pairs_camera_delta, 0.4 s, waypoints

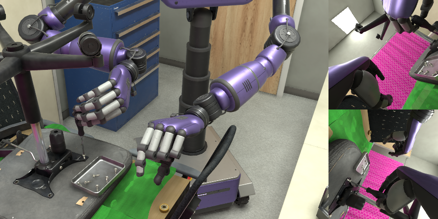R -292 23 1275, -86 45 -26, 46 42 -78, 26, tips 27 55 218, 37 107 219, 7 108 219, -21 102 213, -48 106 191. L -43 200 1134, -34 91 -24, 52 40 76, 45, tips 27 -33 218, 27 -131 220, 11 -76 130, -17 -70 116, -37 -68 104. Camera 1605, 2 -86 -52

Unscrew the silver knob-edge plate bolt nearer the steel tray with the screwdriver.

R: position x=+0 y=+0 z=-3 rotation rx=+0.2 ry=-0.2 rz=+0.0 grip=-14 thumb thumb_x=+4 thumb_y=+27 thumb_z=-8 index index_x=-1 index_y=-20 index_z=-7 middle middle_x=+0 middle_y=-8 middle_z=-4 ring ring_x=+0 ring_y=+0 ring_z=+0 little little_x=-1 little_y=+0 little_z=+0 | L: position x=+0 y=+1 z=+0 thumb thumb_x=+0 thumb_y=+0 thumb_z=+0 index index_x=+0 index_y=+0 index_z=+0 middle middle_x=+0 middle_y=+0 middle_z=+0 ring ring_x=+0 ring_y=-1 ring_z=+0 little little_x=+0 little_y=-1 little_z=-1
